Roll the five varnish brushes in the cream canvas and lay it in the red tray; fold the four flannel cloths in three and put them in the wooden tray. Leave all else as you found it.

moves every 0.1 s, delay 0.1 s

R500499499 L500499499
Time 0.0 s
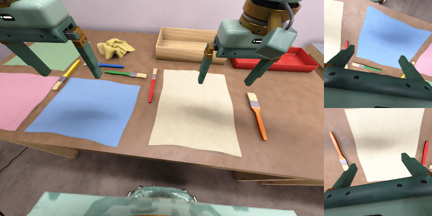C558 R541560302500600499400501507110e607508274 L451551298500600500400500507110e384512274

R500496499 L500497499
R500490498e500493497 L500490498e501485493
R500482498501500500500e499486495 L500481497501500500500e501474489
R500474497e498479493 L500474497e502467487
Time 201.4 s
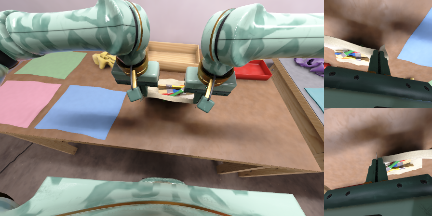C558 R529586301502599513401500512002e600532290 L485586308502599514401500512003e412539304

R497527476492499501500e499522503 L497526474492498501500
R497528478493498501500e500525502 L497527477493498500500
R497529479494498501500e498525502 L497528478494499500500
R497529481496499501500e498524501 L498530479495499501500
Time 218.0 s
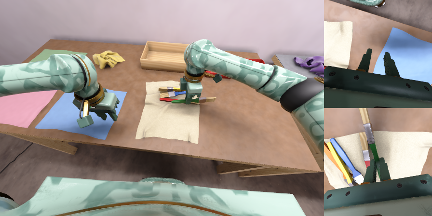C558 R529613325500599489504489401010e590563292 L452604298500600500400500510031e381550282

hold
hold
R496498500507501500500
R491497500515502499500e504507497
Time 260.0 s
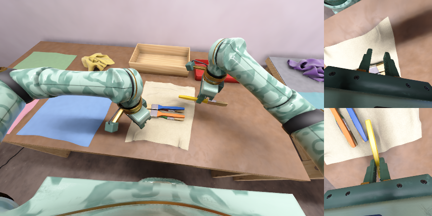C558 R536607321491600503527500596009e596579282 L477611294500600500422500562029e404560298

R469503495500497503500 L488505489500482500500
R469503495501496503500 L489506490500481500500
R469504494501496503500 L490507490500481500500
R469504495501496503500 L491508490500481500500
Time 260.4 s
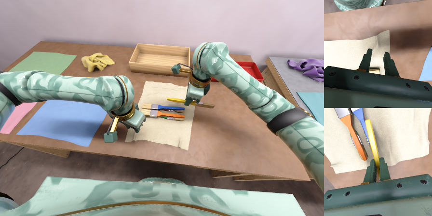C558 R525608320488599502523501597009e590581284 L473613291500600500409500542029e400560295

R469505495501497503500e476511501 L492510491500482500500
R469505495501497503500e474512500 L493512493500483500500
R471506495501497502500 L496508496500489500500
R473507496501497502500
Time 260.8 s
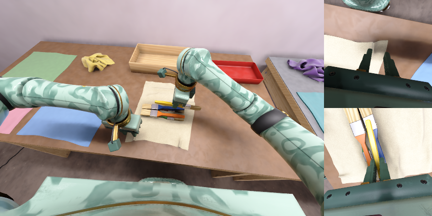C558 R510611317483599503517500598009e577587285 L469618287500600500401500514029e396562292

R476508497501497502500
R479508497500498502500
R483507498500499501500
R487507499
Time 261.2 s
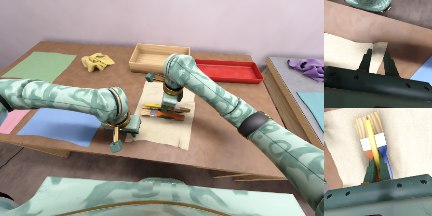C558 R501614316481598502514500599009e570590284 L469618287500600500401500513029e396562292

R493504500
hold
R500499500
L500500499
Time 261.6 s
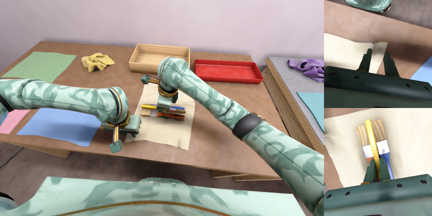C558 R498616316481598502514500599009e568590284 L469618287500600500401500513029e396562292

hold
R500501500
R499503500
R499503500
R499503500
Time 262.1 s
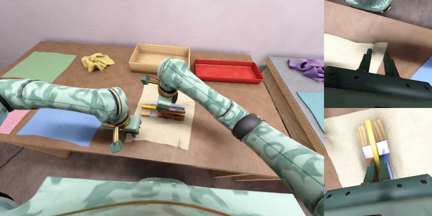C558 R498617317481598502514500599009e567591283 L469619287500600500401500513029e396562292

R499503500
R499503500e496505496
hold
hold
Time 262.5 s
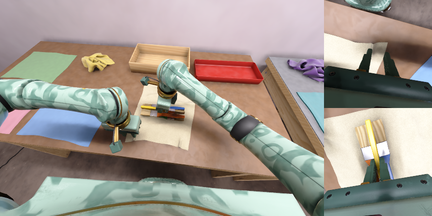C558 R497618317481598502514500599009e567592282 L469619287500600500401500513029e396562292

hold
R500500500500500500511
hold
hold
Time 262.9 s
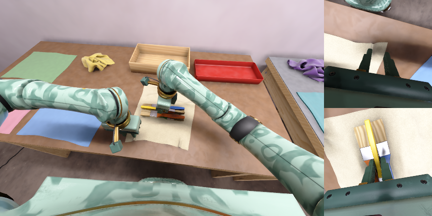C558 R497618317481598502514500599020e566592282 L469619287500600500401500513029e396562292

R500500499
R500497499500500500504
R501493499
R502487499500500500504
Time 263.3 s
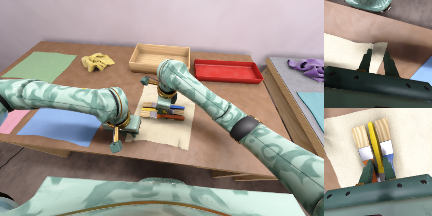C558 R497617317481598502514500599024e567592283 L469619287500600500401500513029e396562292

R504482498
R504483498
hold
hold
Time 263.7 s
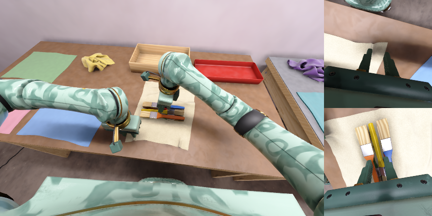C558 R499611316481598503514500599028e569587286 L469619287500600500401500513029e396562292

hold
hold
hold
R495501500500500500538
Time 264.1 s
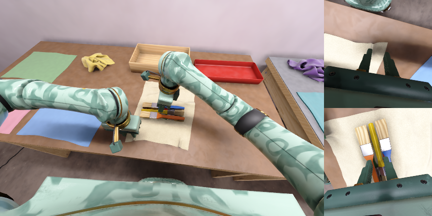C558 R499612316481598502514500599028e569587286 L469619287500600500401500513029e396562292

R490503500500500500540
R488506500501499500540
R489509500501499500533
R491511501500499500500
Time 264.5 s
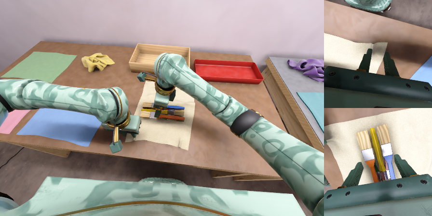C558 R494614317481598503513500599100e565589285 L469619287500600500401500513029e396562292

R493512501500499500500
R494513500e491510492
R495513499500499500500e492511491
R497513499
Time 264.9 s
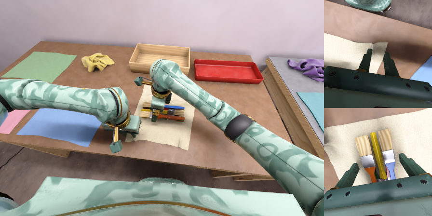C558 R492619317481598502512500599100e562592283 L469619287500600500401500513029e396562292

R499512500
R500508500
hold
hold
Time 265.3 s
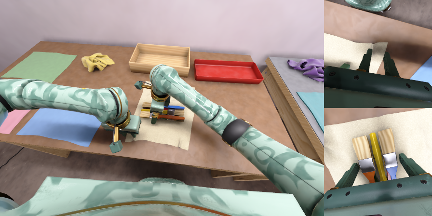C558 R491623317481598502512500599100e560595281 L469618287500600500401500513029e396562292

R500499499501500500497
hold
R500499499500500500497
hold
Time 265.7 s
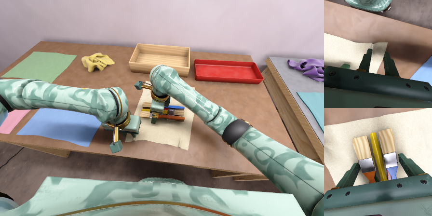C558 R491623317481598503512500599095e560595280 L469618287500600500401500513029e396562292

R500500500500500500497
hold
R500500500500500500497
hold
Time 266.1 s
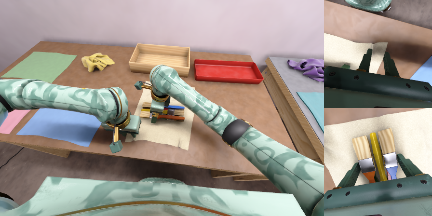C558 R491623317481598502512500599089e560595280 L469618287500600500401500513029e396562292

R500499499500500500497
hold
R500499500500500500497
hold
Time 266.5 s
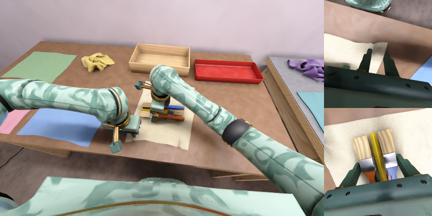C558 R491623317481598502512500599083e560595281 L469618287500600500401500513029e396562292

R500500500500500500497
hold
R500500499500500500497
R500499499
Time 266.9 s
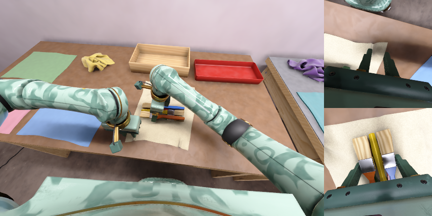C558 R491623317481598502512500599077e560595281 L469618287500600500401500513029e396562292

R500499499500500500497
hold
hold
R500500500500500500497
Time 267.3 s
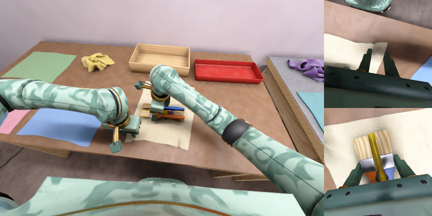C558 R491623317481598502512500599074e560594281 L469618287500600500401500513029e396562292

hold
hold
hold
hold
hold
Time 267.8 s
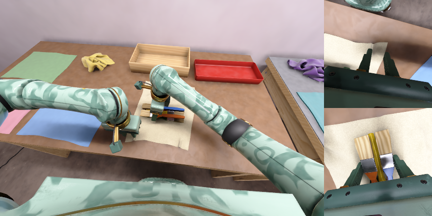C558 R491623317481598502512500599071e560595281 L469618287500600500401500513029e396562292

R500499499500500500505
hold
hold
hold
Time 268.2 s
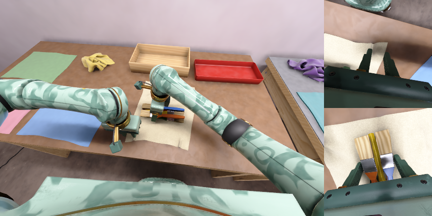C558 R491623317481598502512500599076e560594281 L469618287500600500401500513029e396562292

R500500500500500500508
hold
R500498500
R501491500
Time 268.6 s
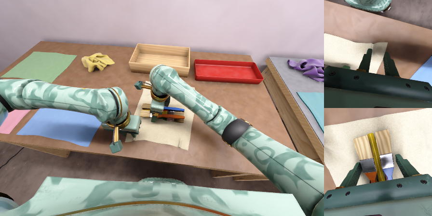C558 R491623317481598502512500599084e560594281 L469618287500600500401500513029e396562292

R502483500
R503479500
R504480499500500500494
R510483496500502498500
